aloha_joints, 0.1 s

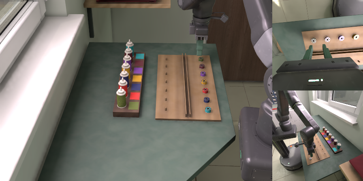R joints 55 52 78 0 50 -62, 320 -492 65, 0 1 -100, -11 99 1, 34. Torso joints 414. Camera 308 893 813, 16 -81 -57, -98 -18 -2
[0.966, 0.905, 1.361, 0.002, 0.880, -1.078, 0.31, 0.414]

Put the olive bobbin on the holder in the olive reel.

[0.995, 0.940, 1.335, -0.003, 0.867, -1.103, 0.31, 0.414]
